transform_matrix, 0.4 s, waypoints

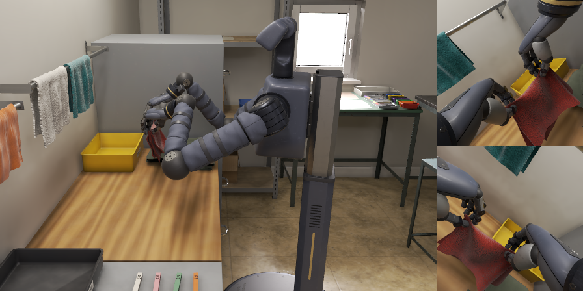R 584 -132 214, 12 13 -98, 92 35 16, 4, tips 16 42 122, 21 60 125, 4 62 126, -12 56 122, -27 57 110. L 552 -14 214, 37 -14 -92, -91 17 -39, 4, tips 18 -42 122, 21 -61 126, 4 -61 125, -12 -54 122, -27 -57 109. Base. Camera -64 1534 731, 20 -92 -33, -98 -22 1
right matrix: -0.369 0.921 0.123 0.584 0.926 0.355 0.127 -0.132 0.074 0.161 -0.984 0.214; gripper: 0.004; thumb: 0.016 0.042 0.122; index: 0.021 0.060 0.125; middle: 0.004 0.062 0.126; ring: -0.012 0.056 0.122; little: -0.027 0.057 0.110
left matrix: -0.207 -0.907 0.367 0.552 -0.976 0.168 -0.137 -0.014 0.063 -0.387 -0.920 0.214; gripper: 0.004; thumb: 0.018 -0.042 0.122; index: 0.021 -0.061 0.126; middle: 0.004 -0.061 0.125; ring: -0.012 -0.054 0.122; little: -0.027 -0.057 0.109
base: 0.000 0.000 0.000

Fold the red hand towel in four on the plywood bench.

right matrix: -0.367 0.923 0.114 0.590 0.928 0.353 0.122 -0.132 0.073 0.151 -0.986 0.210; gripper: 0.000; thumb: 0.018 0.063 0.112; index: 0.020 0.044 0.119; middle: 0.004 0.054 0.122; ring: -0.013 0.056 0.121
left matrix: -0.211 -0.906 0.366 0.558 -0.976 0.172 -0.136 -0.014 0.060 -0.386 -0.920 0.210; gripper: 0.000; thumb: 0.018 -0.062 0.112; index: 0.020 -0.045 0.120; middle: 0.004 -0.054 0.122
base: -0.002 0.000 0.004
